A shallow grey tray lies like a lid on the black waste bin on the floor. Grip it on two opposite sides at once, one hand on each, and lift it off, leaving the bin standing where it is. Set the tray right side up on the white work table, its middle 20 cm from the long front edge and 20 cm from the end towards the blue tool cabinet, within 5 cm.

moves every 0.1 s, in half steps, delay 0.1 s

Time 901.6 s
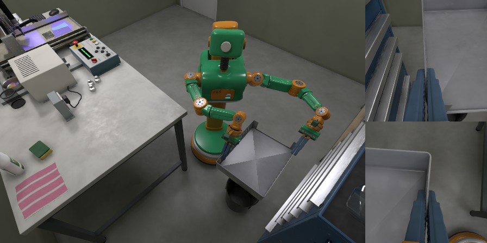C553 R539730363470583453425510565003e512688416 L623726364442554439426497568003e644697450

hold
R502488498e479496496 L503496504e499494496
R502478498e479486496 L503484504e497482496
R502464498e478472494 L503470504e499470496
R502454498e479462496 L503460506e499466496
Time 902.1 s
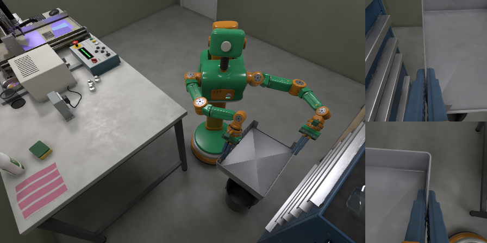C553 R540728363470583453425510565003e512687416 L623724364442554439427497568003e644695450

R502452498e481464496 L503456506e499468494
R502454498e481468496 L503462504e497470494
R502456498e479466496 L502464502e497466494
R502458498e478464494 L503464504e499464494
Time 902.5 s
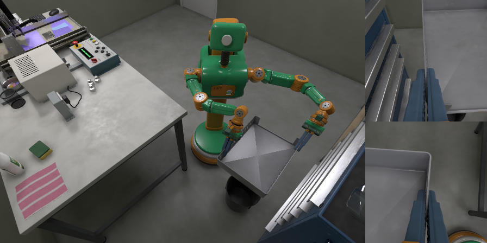C553 R539719363470583453425510565003e513678416 L623715364442554439426497568003e644687450

R502456498e478464494 L503462504e499462496
R502458498e478466494 L503464504e499464496
R502458498e478466494 L503464504e499466494
R502458498e478466494 L503464504e499466496
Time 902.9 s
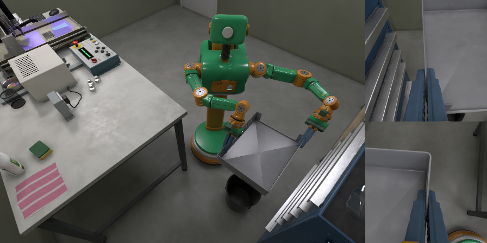C553 R540710363470583453425510565003e513670416 L623706364442554439426497568003e644678450

R502460498e478468494 L503466504e499466496
R502462500e478468494 L503468504e499468496
R502464500e478470494 L503470504e499470496
R502464498e478472494 L503470504e499472496
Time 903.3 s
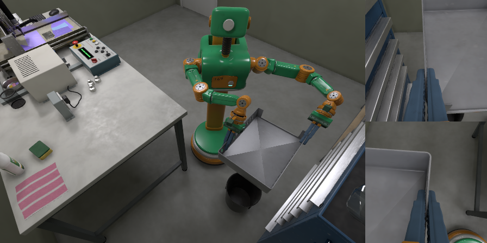C553 R540702363470583453425510565003e513662416 L623698364442554439426497568003e644671450

R502464498e478474494 L503472504e499472496
R500468498e478474494 L503474504e497472494
R502478498e476478494 L503484506e497474496
Re480490494
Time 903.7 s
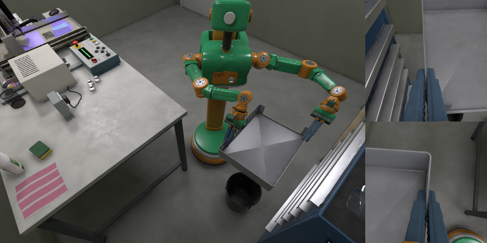C553 R540696363470583453425510565003e512655416 L623692364442554439427497568003e644664450

Re478502494 Le499500496
L501502504
hold
hold
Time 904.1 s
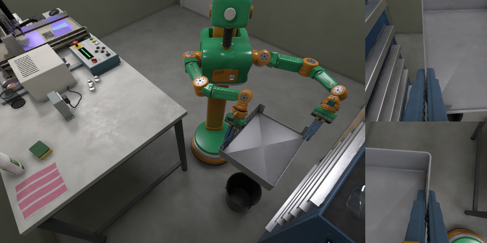C553 R540695363470583453425510565003e512654416 L623691364442554439426497568003e644662450

R482484493 L485490497
R463472487 L465480489
R440464483496496489500 L442470483
R422460487496498489500 L423464481502502502500
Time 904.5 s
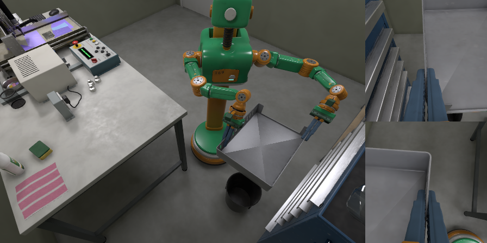C553 R534692361470583453425509565003e506652415 L618688362442555439426497568003e643662448

R412460497496500489500 L411464485500504502500
R405460506496500491500e398472512 L405468492501504504500
R401464517496500491500e396468520 L400472501501506504500
R402472530496502489500e394474531 L400476508503506504500
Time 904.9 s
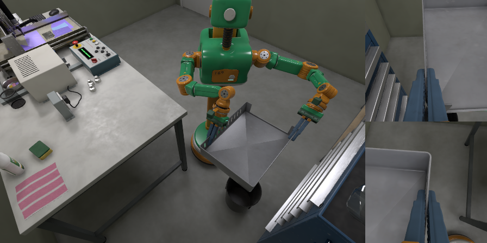C553 R517685360468583453427510567003e493648415 L600682359441555441428498569003e641662444

R403478537496504489500e398484541 L401482513503508504500
R407482543498504490500e405494547 L402488519503508504500
R407486547498504490500e409496557 L403492523503508504500
R410490550498504490500e413500564 L405496527503508504500
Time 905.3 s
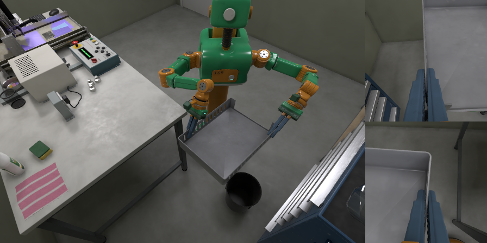C553 R495681368466582455431510571003e473644423 L579678362438555444432498573003e638663438

R411494556498504490500e418508571 L406498531503510504500
R414496560496504491500 L407500533503510504500
R416498561496504491500 L407502535503508504500
R419500563498504490500 L409504536505508503500
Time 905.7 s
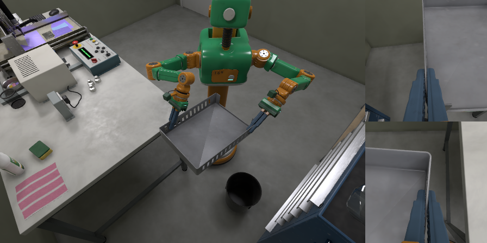C553 R474681379463582457436511576003e458645437 L558677368435555448437498578003e633664430

R419502565498504490500 L410508538505510503500
R421502566496504491500 L412508540503510504500
R424504568496504491500 L412510542503510504500
R424504570496504491500 L415510543505510503500
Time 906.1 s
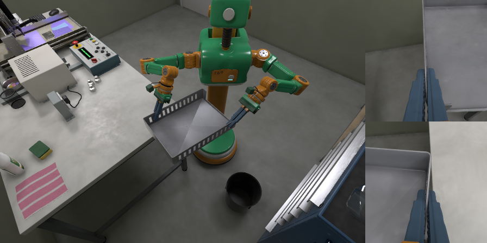C553 R456682393460582460441511580003e448650454 L538678376431555453442498582003e623665421

R424506572496504491500 L415512543505508503500
R426506572496504493500 L415512543505510503500
R428508571495504493500 L417514543505510503500
R428510571494504491500 L417516543504508501500
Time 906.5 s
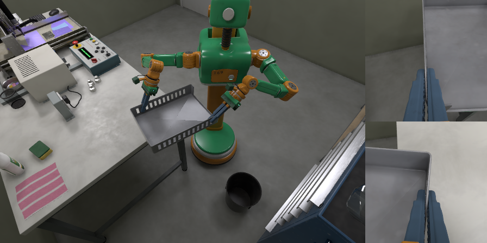C553 R438684408457582463447510584003e445656474 L519680386428555458449498586003e609666414

R426512572495504493500 L415518543504508501500
R426512572495504493500e523530567 L415520543504508501500e425504492
R428516571495504493500e525530556 L415522543504508501500e424506499
R430520571495504493500e526524548 L416524541504508501500e424508505
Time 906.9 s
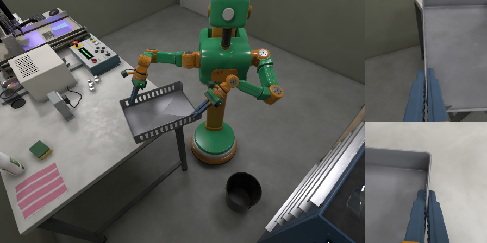C553 R420687424455583466453510588003e449662490 L500683395425555464455498589003e593668411

R430522571495504493500e524520540 L416528541504508501500e423510511
R432526568493502493500e520518531 L418532541504506501500e424510517
R437532563493502493500e516518521 L426536537502506502500
R444536558493502493500 L435540533502504502500
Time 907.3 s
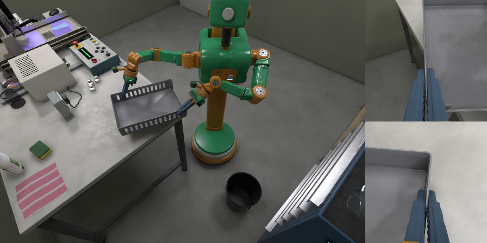C553 R404693438453583469460510591003e454666498 L481689405422555470462497592003e576669414

R458538547495500493500 L448542527504502501500
R470538536495498493500 L463542518504502499500
R482534524495496493500 L478538511
R491530514 L489534506
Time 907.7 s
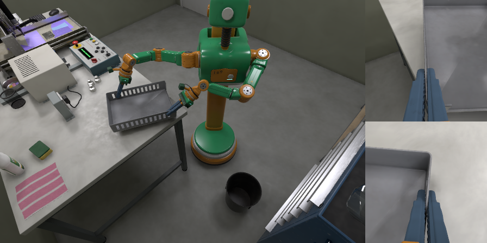C553 R393701448451583472464511593003e457668501 L468697412420554474467498594003e566672419

R500526508495494493500 L498530502
R503522504 L502524498502496502500
R502516500 L501516494
hold
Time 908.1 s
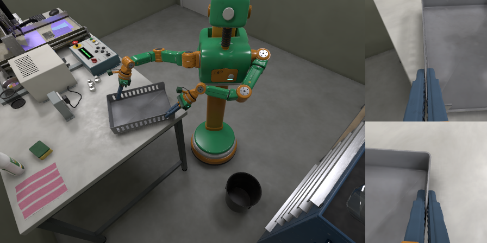C553 R391707451454585475466509593004e456668500 L466703413421556476468495595003e564674421

hold
hold
R502500498486492503527 L503504493496494503527
hold
hold
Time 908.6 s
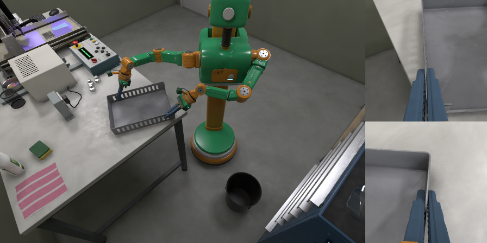C553 R391708451454585475465509593013e456668500 L466704413421556476468496595011e564675421

L502498502
R506488499496498501503 L502492502498498502504
R509472502 L502480502
R511452506498500500516e498492500 L502468502500500500516
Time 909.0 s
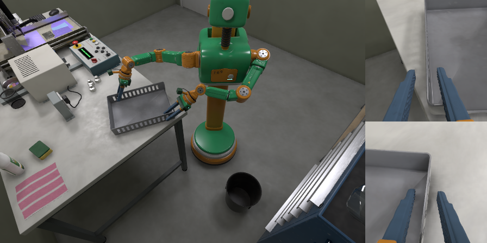C553 R391707450455584469463513592034e457669501 L465704412421555474466496594034e564676421

R518434509e498488502 L502460502
R522428510500500500530e496482501 L502458502500500500530
R527428511e493480497 L502460502
R527432511 L502464502
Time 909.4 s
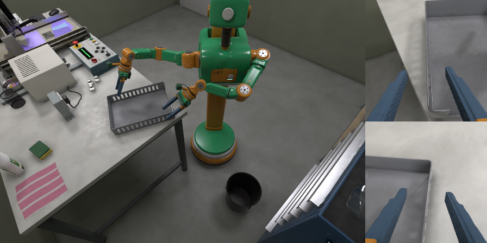C553 R394694452454583469463514592072e457667502 L466696412421555474466496594071e563672420

R524442509500498500500 L502470502
R520452508 L500476502e496482499
R518462507 L500482502e497476496
R513476506 L502488500
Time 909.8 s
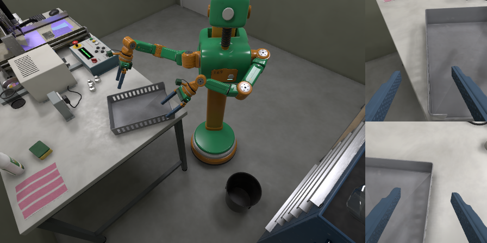C553 R399681455454583469462514592080e457662502 L466690412421555474466496594080e562667420

R507490503
L502498502
hold
hold
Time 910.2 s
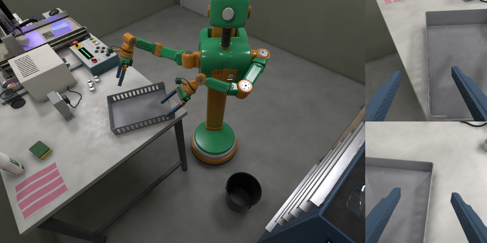C553 R401678456454583469462514592080e456661502 L466688412421555474466496594080e563665419

hold
hold
R506498499 L506500499
L508500498
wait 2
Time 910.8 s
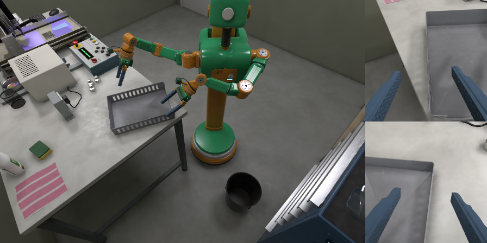C553 R401678455454583469462513592080e456661502 L466688412421555474466496594080e563665419

hold
hold
hold
R504498501
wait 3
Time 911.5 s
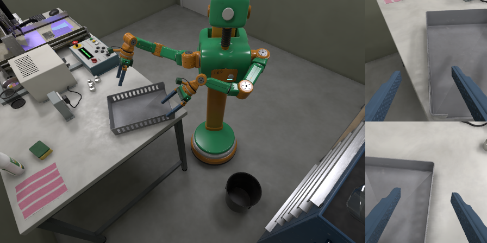C553 R401678455454583469462514592080e457661502 L466688412421555474466496594080e563665419

hold
hold
hold
hold
